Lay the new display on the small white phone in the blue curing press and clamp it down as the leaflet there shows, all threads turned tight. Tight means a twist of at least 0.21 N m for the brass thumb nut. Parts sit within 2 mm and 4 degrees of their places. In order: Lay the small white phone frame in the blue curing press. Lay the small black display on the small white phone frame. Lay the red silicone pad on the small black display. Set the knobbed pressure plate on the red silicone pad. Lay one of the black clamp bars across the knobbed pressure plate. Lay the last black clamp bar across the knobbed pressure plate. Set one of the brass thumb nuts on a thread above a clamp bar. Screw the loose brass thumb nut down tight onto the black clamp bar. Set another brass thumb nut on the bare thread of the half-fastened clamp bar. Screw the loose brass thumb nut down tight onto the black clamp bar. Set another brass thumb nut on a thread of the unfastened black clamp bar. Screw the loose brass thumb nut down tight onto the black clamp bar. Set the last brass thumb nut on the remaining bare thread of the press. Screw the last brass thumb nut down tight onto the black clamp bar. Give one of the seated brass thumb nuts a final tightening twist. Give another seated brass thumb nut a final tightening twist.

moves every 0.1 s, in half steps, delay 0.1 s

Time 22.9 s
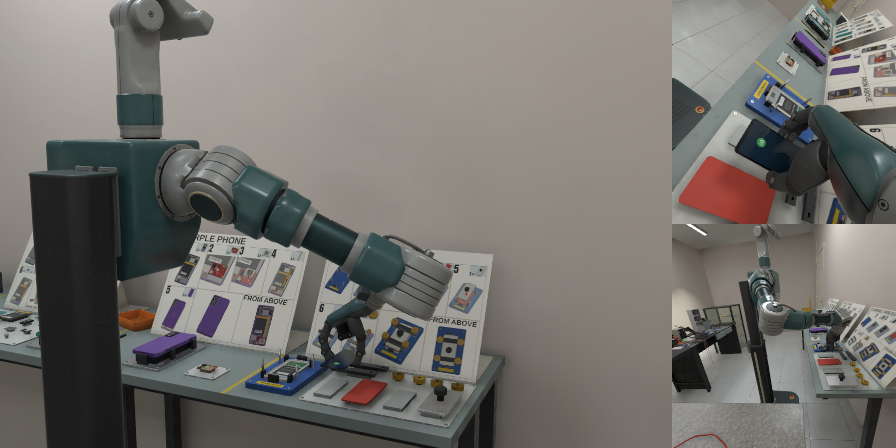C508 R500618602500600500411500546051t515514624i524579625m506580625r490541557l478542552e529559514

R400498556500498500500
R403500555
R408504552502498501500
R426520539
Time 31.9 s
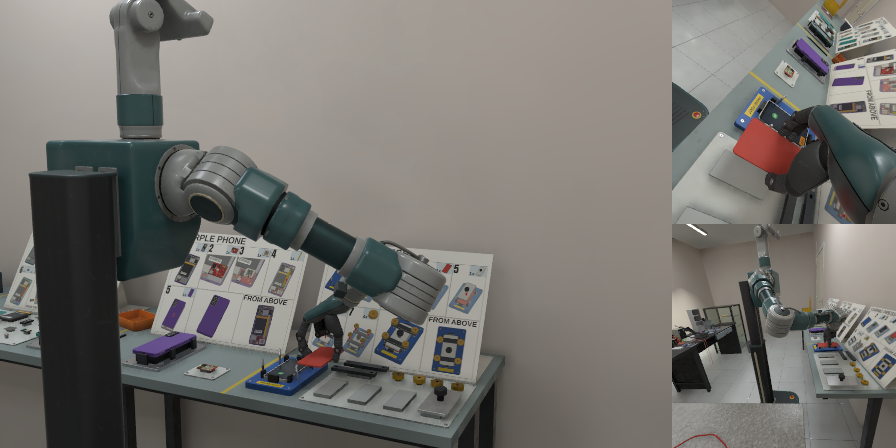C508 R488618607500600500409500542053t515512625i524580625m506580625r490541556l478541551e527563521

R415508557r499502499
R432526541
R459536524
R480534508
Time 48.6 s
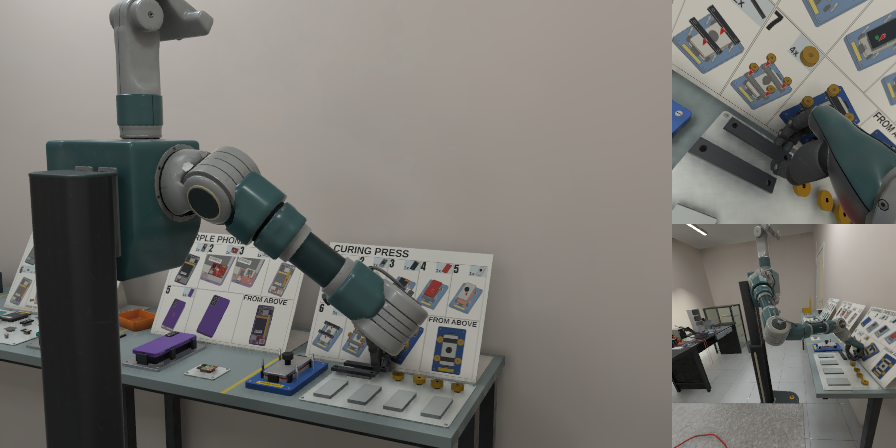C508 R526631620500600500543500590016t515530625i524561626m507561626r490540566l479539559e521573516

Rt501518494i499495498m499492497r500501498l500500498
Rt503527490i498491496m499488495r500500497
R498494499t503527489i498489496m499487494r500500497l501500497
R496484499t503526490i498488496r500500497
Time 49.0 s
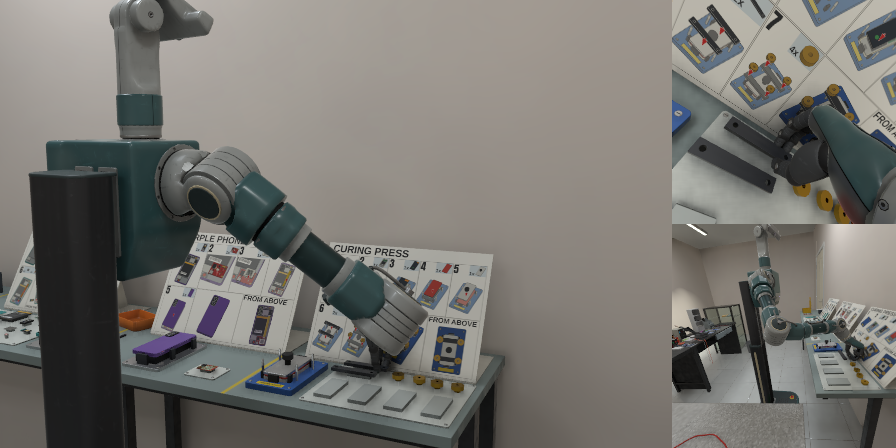C508 R526631620500600499543500590013t515534624i523561625m506561626r490540563l479539557e521573516

R496462501r500500497l501500498
R496438501r500500497l500500498
R480430502r500500497l500500498
R451438503
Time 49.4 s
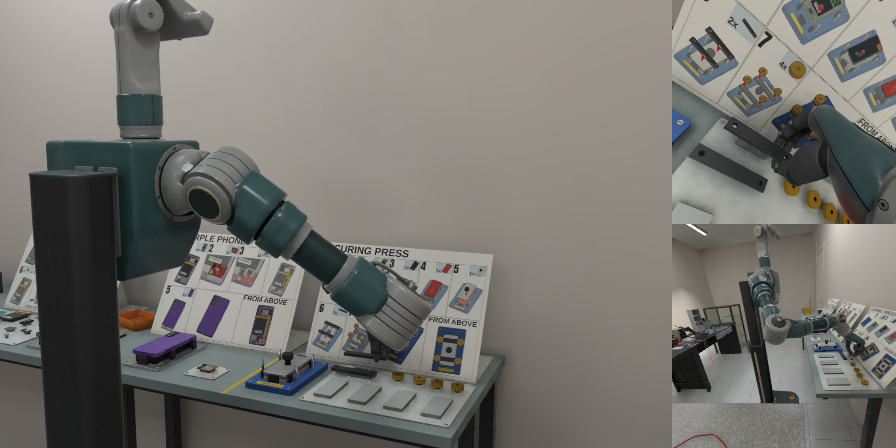C508 R525621620500600500544500590012t515534624i524561625m506561625r490540560l479539554e523570515

R415460502r500501498l500501498
R394480504e484522522
R383494504e476530528
R382498506t502525490i498488495r499501498l500501498
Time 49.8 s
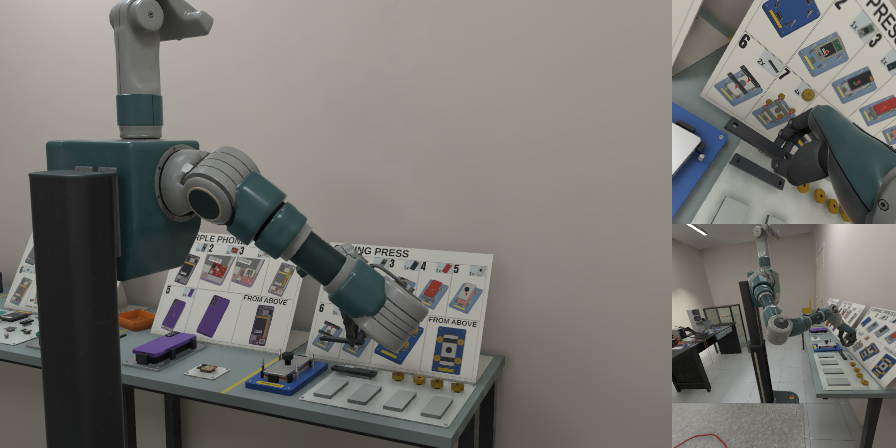C508 R506616621500600500543500590012t515534624i524561625m506561625r490541558l479540553e520574520

R389502506
R402510504
R430516503r500502499
R462520500
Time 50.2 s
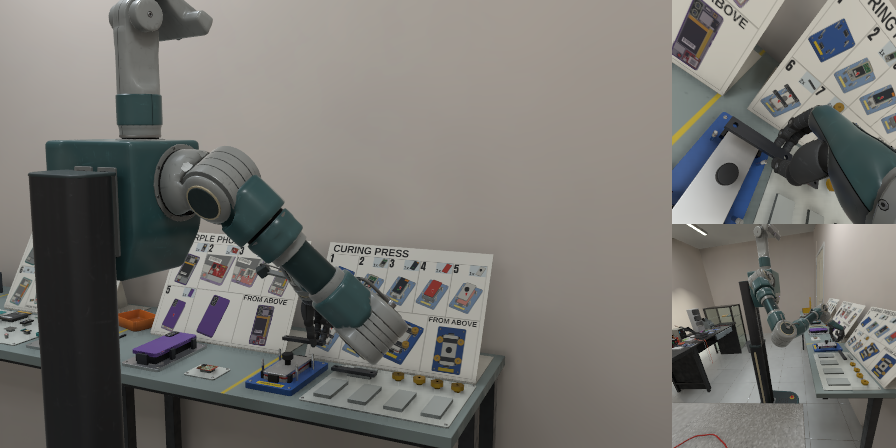C508 R486617622500600499543500590012t515533624i523561625m506561625r490542556l478541551e512581526

R485518500
R496510499
hold
hold
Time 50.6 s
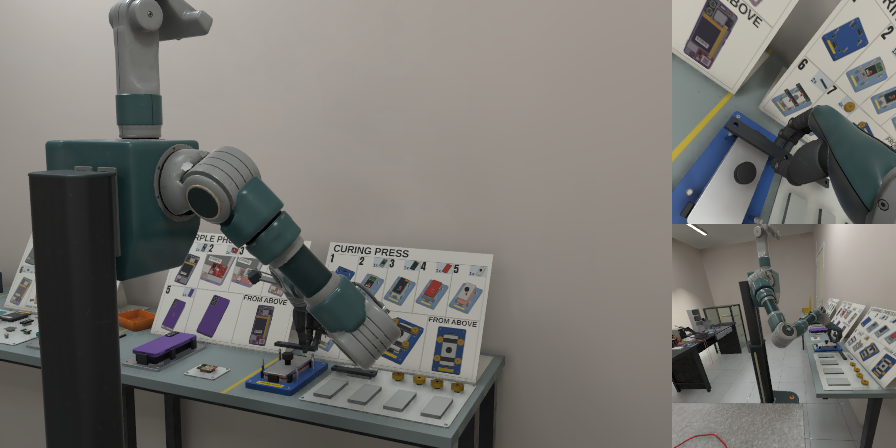C508 R485620622500600499543501590012t515533624i523561625m506561625r490543556l478541551e511583526

R497500497503498499500
R497502495504496499500
R498508493504496499500
R499512496504498499500
R499520497504498501500
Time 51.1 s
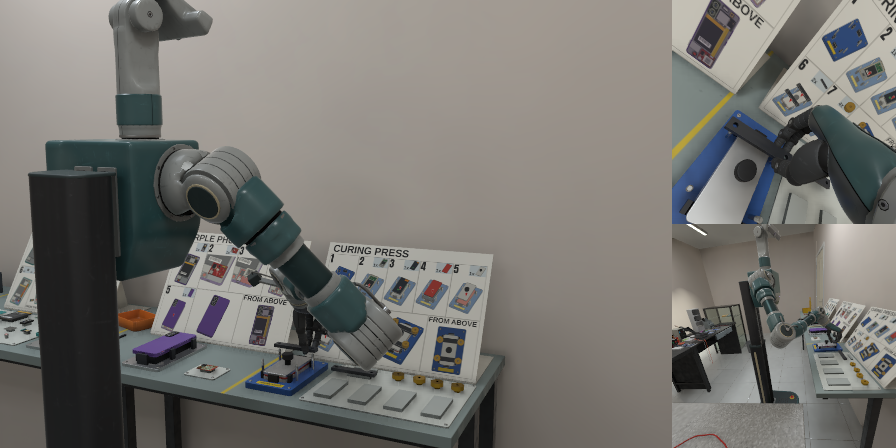C508 R485621621501600502541498591012t515533624i523561625m506561625r490543556l478541551e511583523

R498522499
R498518499500500500500
R496512499
hold
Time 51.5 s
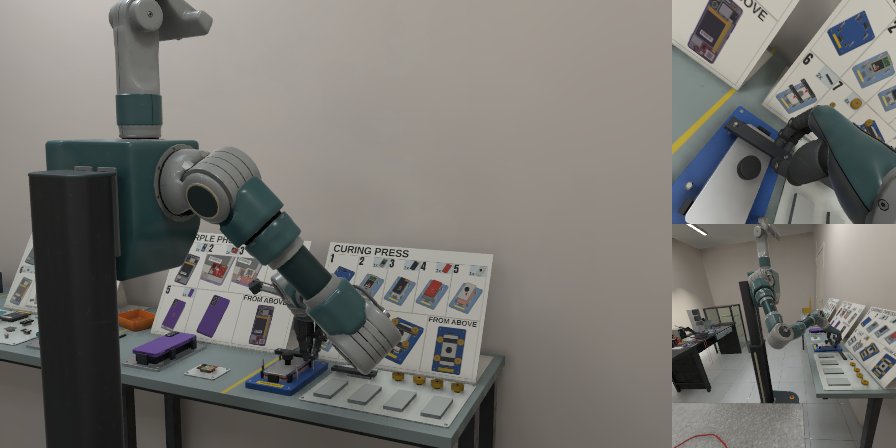C508 R485625621500600503541497591012t515533624i523561625m506561625r490543556l478541551e510583522

hold
hold
Rt501513496i499494498m499493497
Rt499500500i500499500m500499500
Rt500499500i500501500m500501500
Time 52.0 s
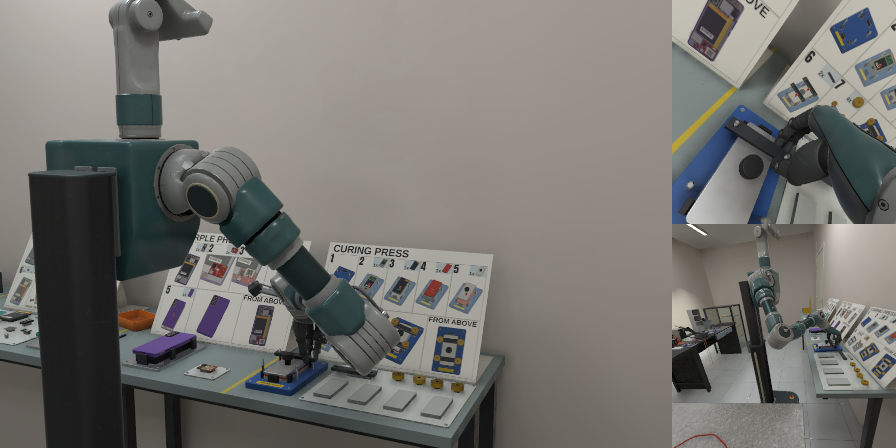C508 R485626621500600503541497591013t515533624i523561625m506561626r490543556l478541551e510584522

Rt500499500i500502500m500502500
Rt500499500i500502500m500502500
Rt500498500i500503500m500503500
R498500499t500495500i500504500m500504500r500499504l500500502
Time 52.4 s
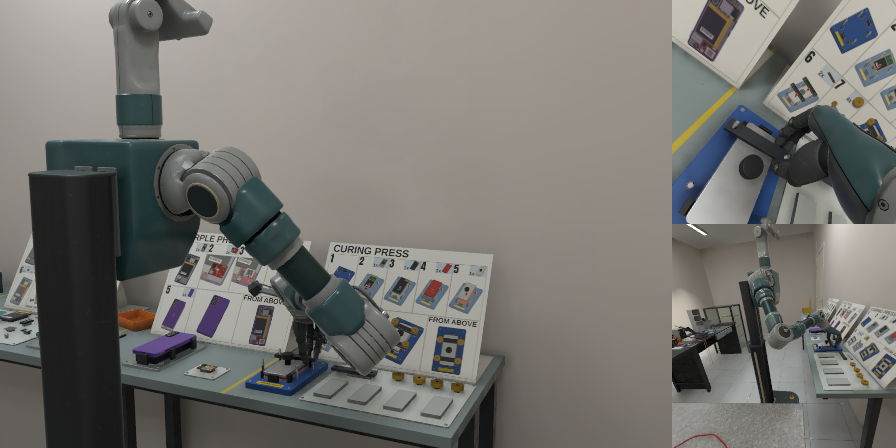C508 R485626621500600503541497591018t515531625i523564625m506563626r490543556l478541551e510584522

Rt500496500i500503500l500499503
Ri500501500r500498507l501498506
Rl500499504
R496494499r500500503l500500503
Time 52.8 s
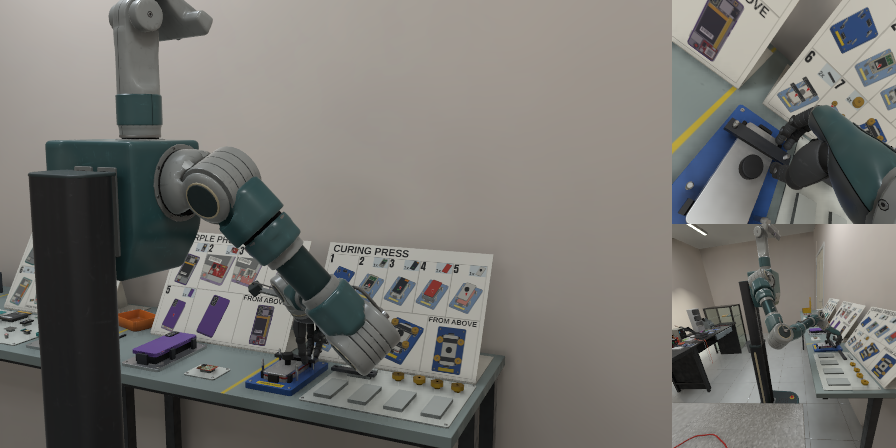C508 R485626621500600503541497591025t515527625i523567625m506567626r490541562l479540556e510583522

R496486499r500500502l500500502
R503470499r500500502
R514452496l500500502
R537450491r500500502l501500501e535468490
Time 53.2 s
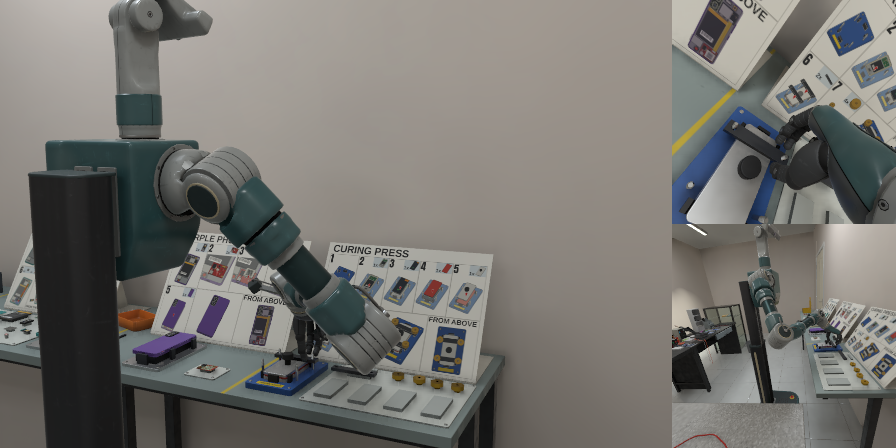C508 R486622621500600503541497591025t515527625i523567625m506567626r490541565l478539558e512582522

R567468482498502499500l501500501e543456472
R591488473
R602496470497502501500
R597504472497502501500
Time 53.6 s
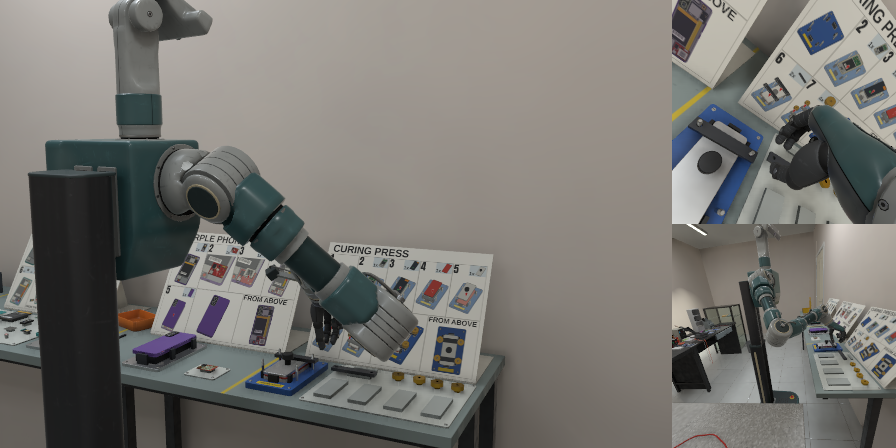C508 R500616617500600502542498591025t515527625i523567625m506567626r490541566l479539559e520573514

R588514476
R565530481498502499500
R538546487
R513548494
